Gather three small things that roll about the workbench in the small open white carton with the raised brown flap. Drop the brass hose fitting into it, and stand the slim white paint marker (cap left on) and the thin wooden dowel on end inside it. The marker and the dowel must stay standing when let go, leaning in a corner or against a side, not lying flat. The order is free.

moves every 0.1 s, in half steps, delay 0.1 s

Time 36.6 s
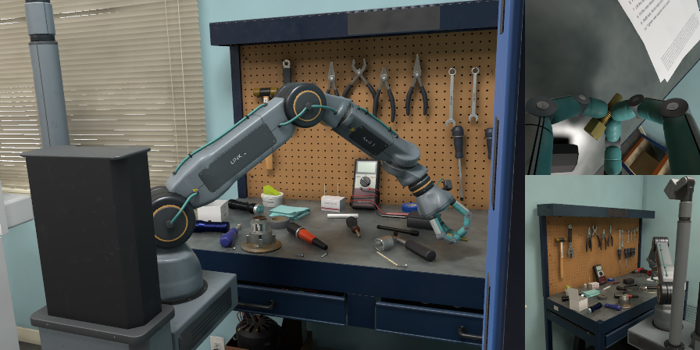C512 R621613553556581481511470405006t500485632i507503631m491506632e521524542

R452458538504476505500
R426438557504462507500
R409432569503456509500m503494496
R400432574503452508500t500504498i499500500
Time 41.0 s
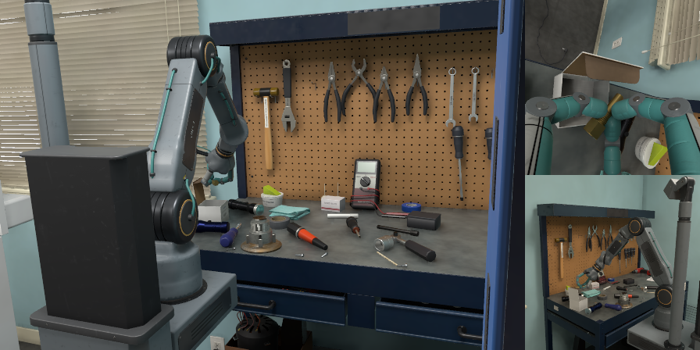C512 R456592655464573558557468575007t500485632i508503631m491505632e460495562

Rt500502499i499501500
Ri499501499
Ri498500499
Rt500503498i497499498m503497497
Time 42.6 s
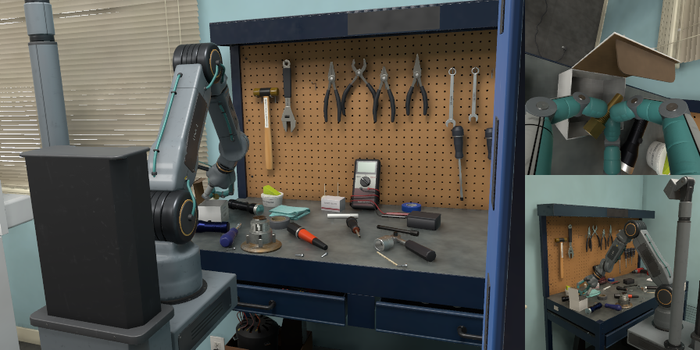C512 R456604655465572560557466575005t500485632i506502630m491505633e462499568

hold
R499504498t500505497i500499500m504495496
hold
hold
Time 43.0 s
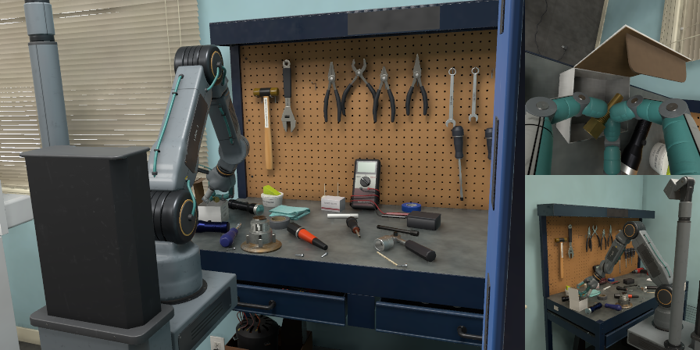C512 R456606655465572560557466575005t500485632i506502630m491505633e462500570

hold
Rt500502499m502497498
Rt500499500i499500500m500499500
Rt500498500i502501500m498501500
Rt500496500i504503500m496502500
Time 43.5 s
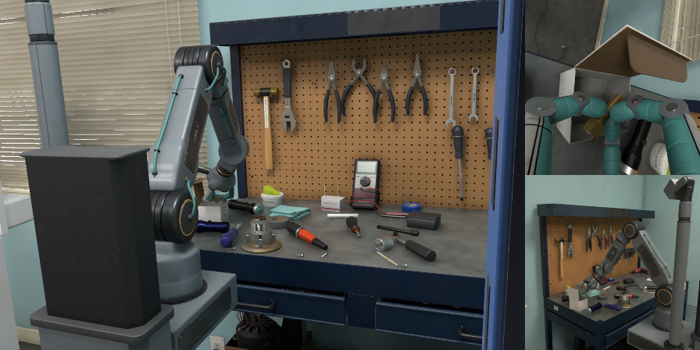C512 R456606655465572560557466575006t500484633i506502630m490505633e462500570

Rt500490500i513508501m489507499
Rt500490500i515509502m488507500
Rt500494500
Ri507504502
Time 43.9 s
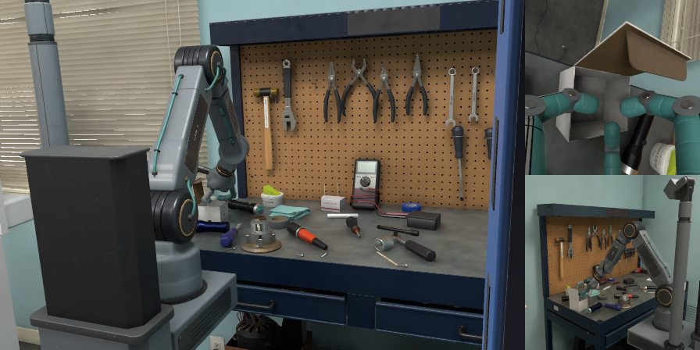C512 R456606655465572560557466575029t500475633i518510631m480511632e462500570

Ri503502501
hold
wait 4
R515488495
R530476490
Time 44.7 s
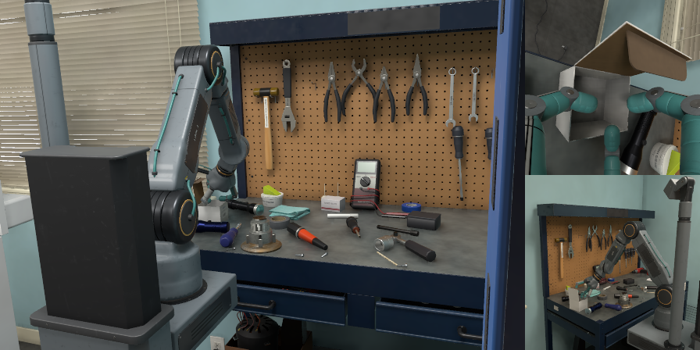C512 R456606655465572560557466575036t500474633i522512632m477513633e462500570

R550462481501502502500
R568454471501504502500
R584454455497514503500
R598458439493524504500t500505500i496498500m505498500
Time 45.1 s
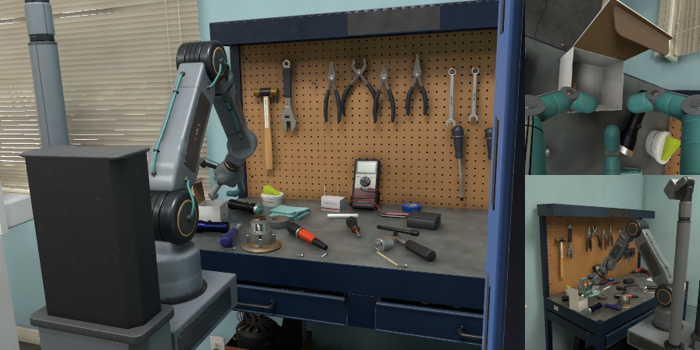C512 R464600652465572560558466574036t500474633i522512632m477513633e465498566

R603466425489534506500
R605468416488542508500t500501500i499500500m501500500
R603468412488546508500t500502499i497499498m503498498
R603468412490546508500t500501500i498499500m501499500
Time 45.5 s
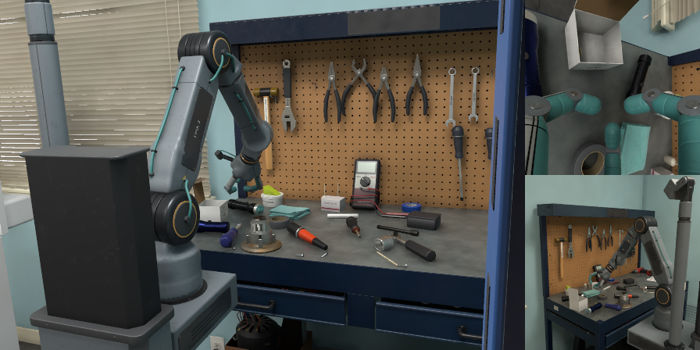C512 R480595641474574562572472563029t500478633i520511632m480511633e468493556

R603466412491548510500t500501499i497498499m503498498
R603466412491548510500t500502498i495497498m505497497
R603466410491548511500t500501500i499500500m501499500
R603468410491548511500t500502499i498499499m503499499
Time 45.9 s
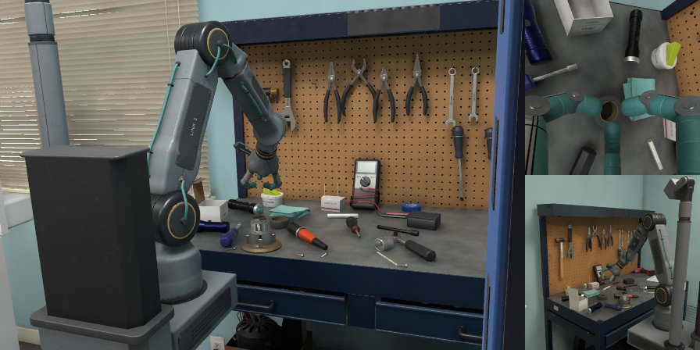C512 R497589627486576564588479543021t500480631i516509631m484509630e469489544

R603470410489546512500t500500501i502501502m498502502
R603472410489546512500t500499501
R603472410489546512500
R603474410488546515500
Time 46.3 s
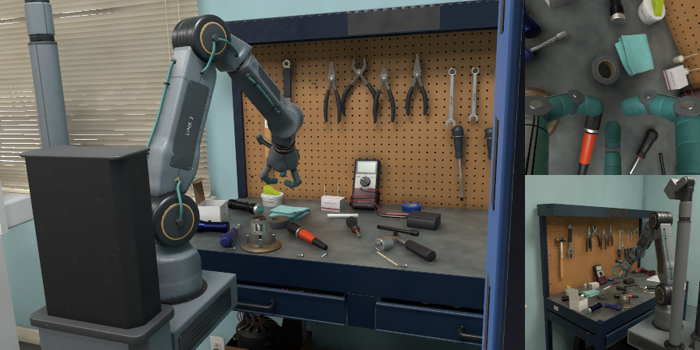C512 R514585612497578562597488521023t500480632i517510632m483510632e469486536

R603474410486546515500
R603476412484546514500
R601480413484546514500
R598486414482544515500
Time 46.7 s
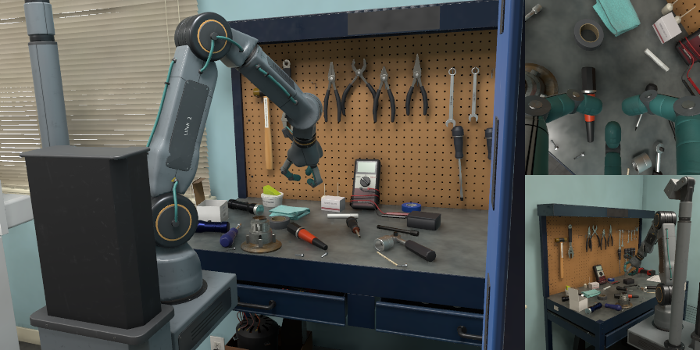C512 R530581598505582556600497496024t500479632i517510633m483511632e470486530

R594492415480542515500
R591500419476542517500
R587510422474540515500
R582518424472540516500
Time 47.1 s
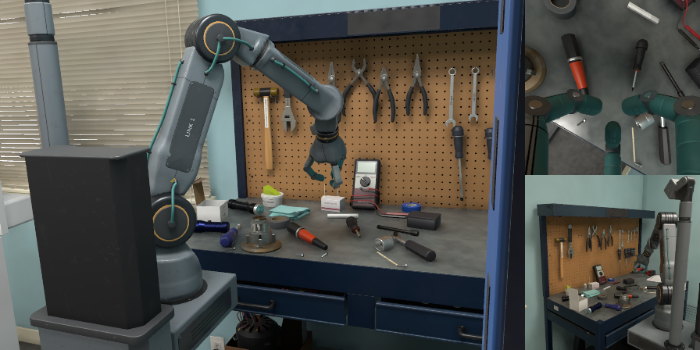C512 R545580584509589545596504473024t500479632i517510633m483511632e475487529

R577528427472538516500
R572536431469536515500
R567548435467534515500
R561556437467534515500
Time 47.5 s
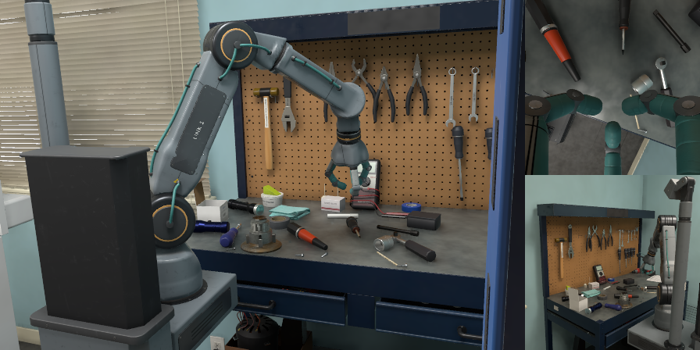C512 R558585572508595529588507453024t500479632i517510633m483511632e484491530

R556564441467534515500
R551568445467532513500
R545568451468528513500
R536562458472522510500
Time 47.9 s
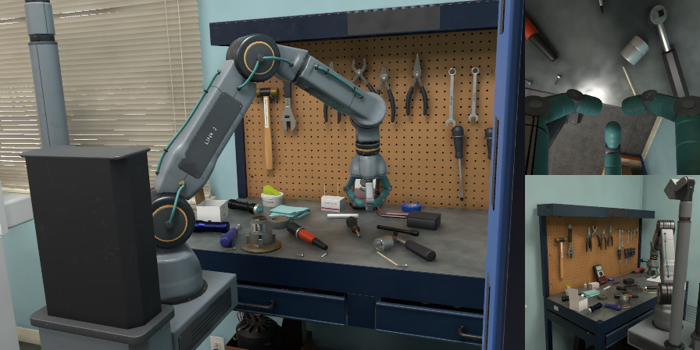C512 R567595562503599511578504437024t500479632i517510633m483511632e496498532

R525544473481514506500
hold
hold
R499500498497502499500
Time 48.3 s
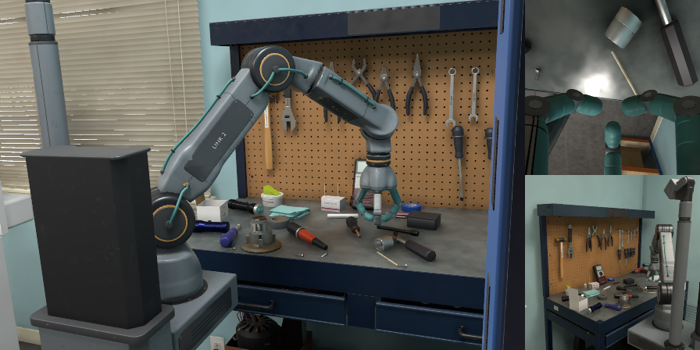C512 R570602558500600501573501431024t500479632i517510633m483511632e504504535

hold
hold
hold
R504528511500502500500
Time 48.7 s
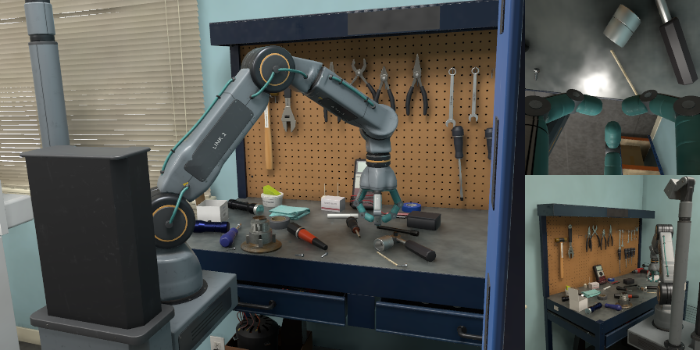C512 R570602558500600500572500431024t500479632i517510633m483511632e504504535

R510556524500504500500
R514582535500506500500
R515588537500506500500
R511586532500506500500
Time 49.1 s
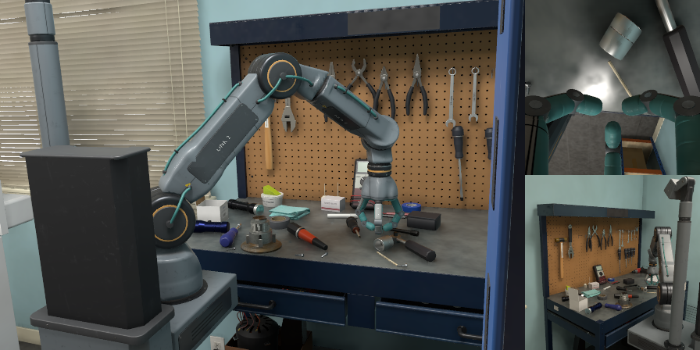C512 R572611561500600500570500429024t500479632i517510633m483511632e507508537

R508580525
R503564516
R499546511
R498530507
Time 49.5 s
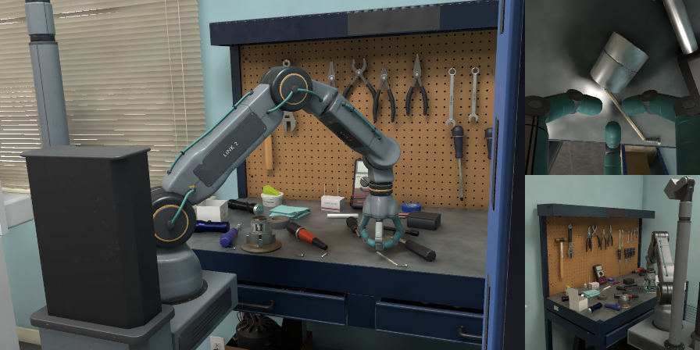C512 R573623565499600500569500427024t500479632i517510633m483511632e513515542

R497522505
R497514503
hold
hold
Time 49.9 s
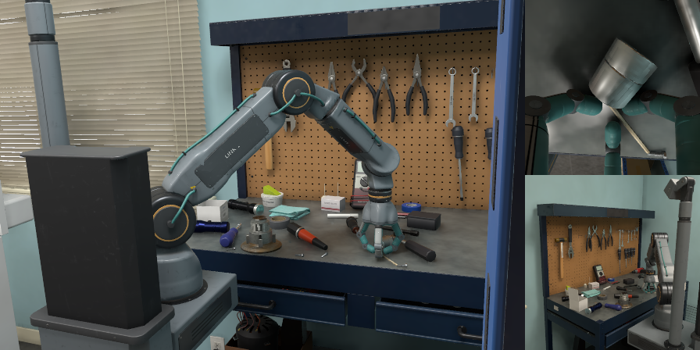C512 R573627566500600500569500427024t500479632i517510633m483511632e515517543

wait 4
R498498501
hold
hold
Rt500505500i496498500m504497500
hold
Rt500505500i496498500
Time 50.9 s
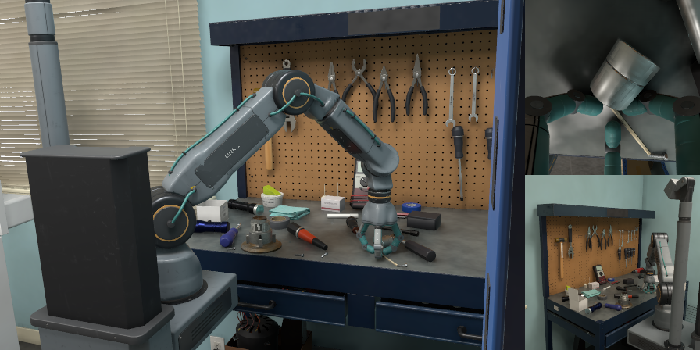C512 R573627566500600500569500427020t500482632i516509633m484509632e515517543

Rt500504500i496497500m504497500
Rt500504500i496497500m504498500
R498496501t500504500i496497500m504498500
Rt500504500i495498500m504498500
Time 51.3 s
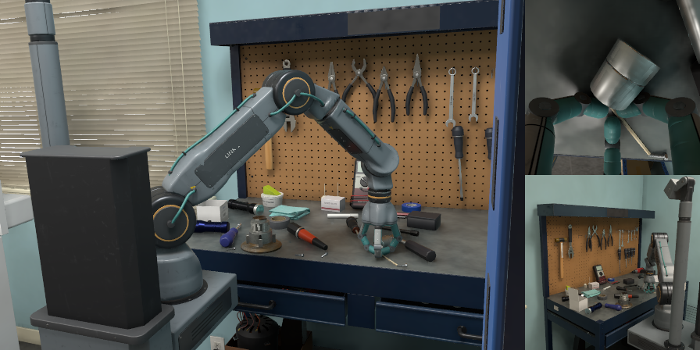C512 R573627566500600500569500427009t500487632i511506633m489506632e515517543

Rt500504500i495498500m504498500
Rt500505500i499500500m504497500
Rt500505499i500500499m505497499
Rt500504499i498499499m503498499
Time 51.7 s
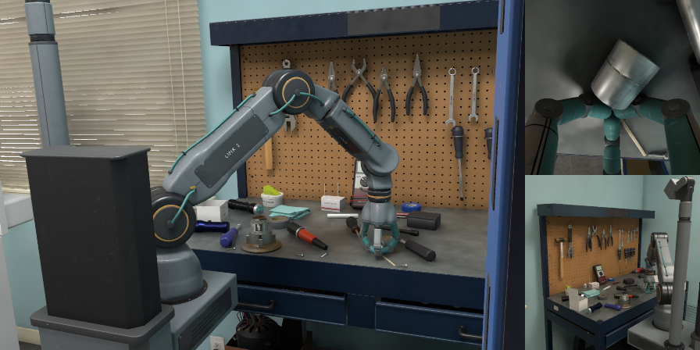C512 R573627566500600500569500427003t500491634i509506634m492504634e515517543

Rt500502498i495497497m503499497
Rt500503497i493495496m505498496
hold
hold
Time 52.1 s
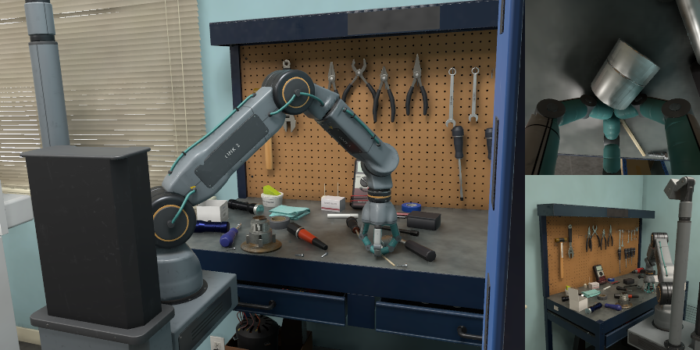C512 R573627566500600500569500427002t500492633i509505633m493503633e515517543

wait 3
R499490498
R501482496
R502474493
R502470493
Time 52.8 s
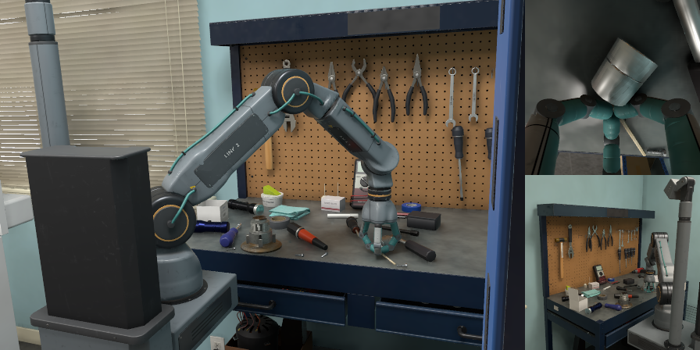C512 R573626566500600500569500427002t500491633i509505633m493503633e514516543

R501464496
R499460496
R499456498
R499458498
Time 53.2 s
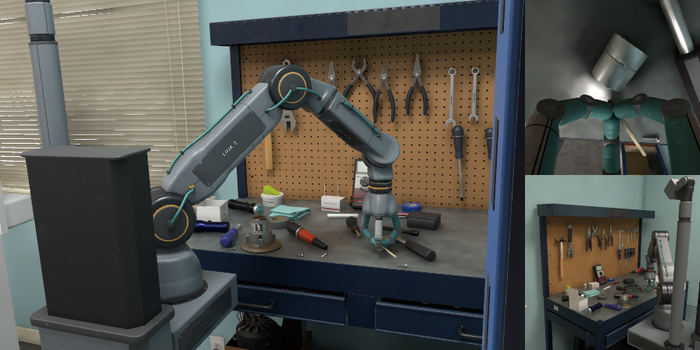C512 R573620565500600500569500427002t500491633i509505633m493503633e513514542

R499470498
hold
hold
hold
